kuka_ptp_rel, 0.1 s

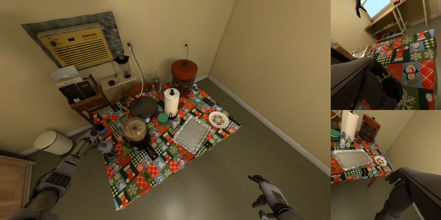R joints -38 64 133 18 -51 52, 360 -386 326, 0 0 -100, 100 0 0, 96, tips 15 -12 123, 26 105 124, 5 106 125, -16 106 122, -40 102 103. L joints 1 41 58 82 -79 -113, 292 507 85, 0 0 -100, -18 98 0, 62, tips 15 -9 124, 24 -85 125, 5 -86 125, -11 -40 66, -27 -38 60. Torso joints 733. Base. Head 20 55. Camera 228 25 995, 54 20 -82, 34 -94 0

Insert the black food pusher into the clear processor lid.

L: GRIP(53.5)
L: SET_thumb({thumb_x 0.0, thumb_y -1.5, thumb_z 0.0})
L: SET_index({index_x -0.2, index_y 1.7, index_z 0.0})
L: SET_middle({middle_x 0.0, middle_y 1.6, middle_z 0.0})
